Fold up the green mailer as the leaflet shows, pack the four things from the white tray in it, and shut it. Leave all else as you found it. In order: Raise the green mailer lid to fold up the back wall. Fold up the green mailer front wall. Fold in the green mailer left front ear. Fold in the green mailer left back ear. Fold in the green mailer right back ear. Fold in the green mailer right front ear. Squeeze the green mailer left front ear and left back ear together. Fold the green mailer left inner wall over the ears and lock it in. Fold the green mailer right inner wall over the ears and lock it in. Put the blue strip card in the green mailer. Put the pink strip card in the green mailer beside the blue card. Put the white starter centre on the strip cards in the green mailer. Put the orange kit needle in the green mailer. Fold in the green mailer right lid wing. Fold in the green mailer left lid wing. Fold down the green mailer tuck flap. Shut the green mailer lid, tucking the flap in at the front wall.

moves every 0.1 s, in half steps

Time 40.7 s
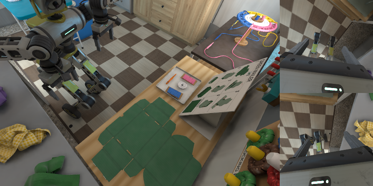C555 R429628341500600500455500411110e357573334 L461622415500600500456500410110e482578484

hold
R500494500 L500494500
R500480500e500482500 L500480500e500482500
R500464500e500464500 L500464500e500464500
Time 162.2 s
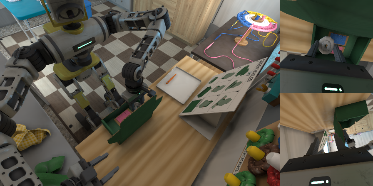C555 R485636270561553558431500572050e399604287 L507648329515598484427500431049e529578404

L452510428e454512430
L466528448
L482552470
L494564488
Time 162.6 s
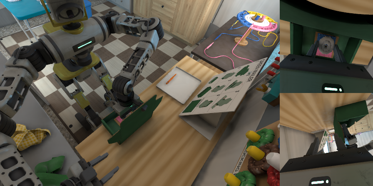C555 R485636270561553558431500572050e399604287 L500657319515598484427500431049e521583391

L498558496
L500544500
L500530502
L500518502
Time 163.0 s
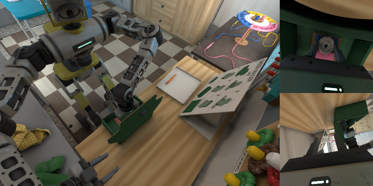C555 R485636270561553558431500572050e399604287 L500665319515598484427500431049e521589390

L500508500
L500504500
hold
hold
hold
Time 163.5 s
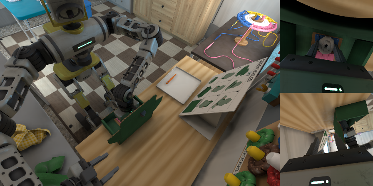C555 R485636270561553558431500572050e399604287 L500666319515598484427500431049e521589389

L500500500500500500521
hold
hold
hold
L500492500
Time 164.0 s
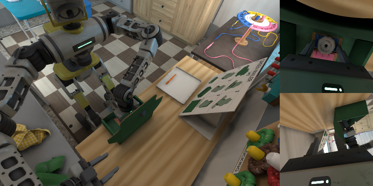C555 R485636270561553558431500572050e399604287 L500666319515598484427500431070e521589389

L498480502
L494458506e498470508
L492434510e498456514
L498428520500502500500
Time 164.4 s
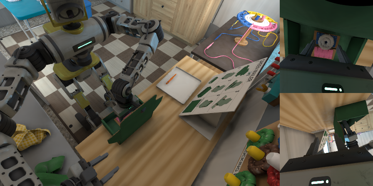C555 R485636270561553558431500572050e399604287 L499657320515597484427500431070e521583391

L510442532500506500500
L530464548502510500500
L550484566504514500500
L562496578504516500500e548492582
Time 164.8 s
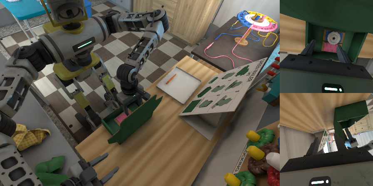C555 R485636270561553558431500572050e399604287 L505648331514598483422500437070e528579403

L564500582504518500500e546494592
L564500584504520500500e542502596
L566500584504522500500e536508598
L566502582506526500500e528514596
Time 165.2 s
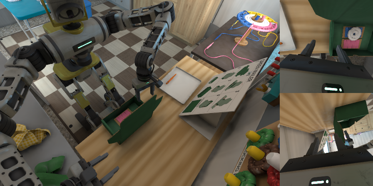C555 R485636270561553558431500572050e399604287 L520648349511598484413502450070e538579424

L564506578506530500500e520518588
L560508572506534500500
L554506564508536500500
L548508556508536500500
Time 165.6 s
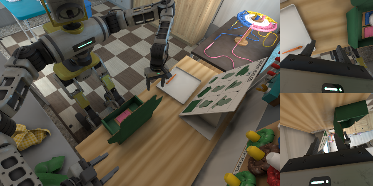C555 R485636270561553558431500572050e399604287 L533650365507599486404503473070e542583443

L546510550506536500500
L544510548506536498500
L542510546508536498500
L540510544508536500500e496508532
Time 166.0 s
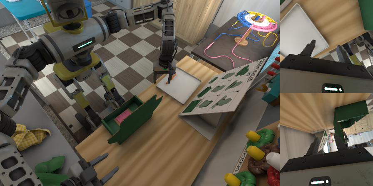C555 R485636270561553558431500572050e399604287 L543652376504599489400504501070e542588454

L540510544506536500500
L542508546506536500500
L542510546508536500500
L540510544506538500500
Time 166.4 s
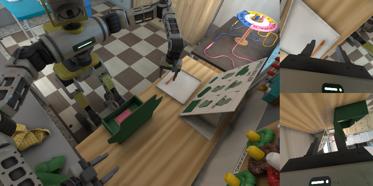C555 R485636270561553558431500572050e399604287 L552654386501600493404503529070e541591461

L540508546506538500500
L542508546506536498500
L542510546508536498500
L536508540506532500500e496500512
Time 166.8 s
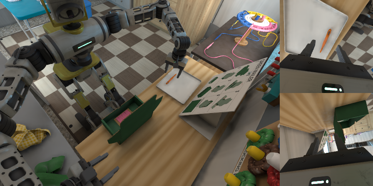C555 R485636270561553558431500572050e399604287 L561656396500600498416501554070e539594466

L526506528504524500500
L516504518502514500500
L508502510502506500500
L504500502
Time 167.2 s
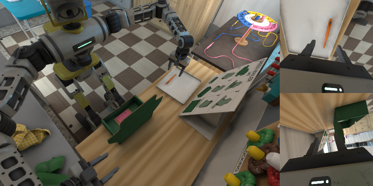C555 R485636270561553558431500572050e399604287 L565657401499600500423500564070e539594468

hold
hold
hold
L496508496500502500460
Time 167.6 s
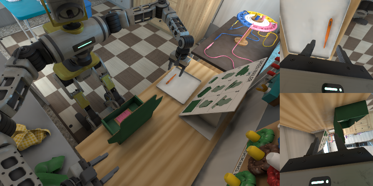C555 R485636270561553558431500572050e399604287 L566657401500600500424500564069e539593467

L492520494500502500460
L488532490500500500468
L486540488
L490538492
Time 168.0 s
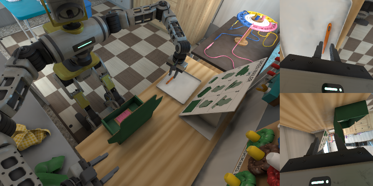C555 R485636270561553558431500572050e399604287 L563664399500600500424500565024e540595466

L494530496
L498522498
L500518500
hold
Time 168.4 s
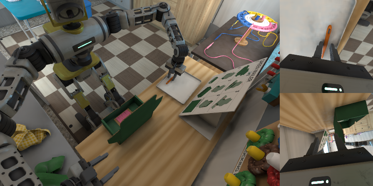C555 R485636270561553558431500572050e399604287 L562669398500600500424500565024e540597465

L500504500
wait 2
L500500500500500500495
hold
L500500500500500500495
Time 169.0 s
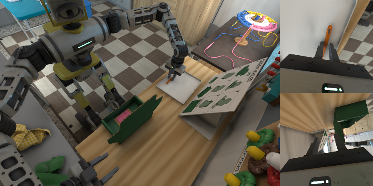C555 R485636270561553558431500572050e399604287 L562669398500600500424500565019e540597465

L500500500500500500495
hold
L500500500500500500496
hold
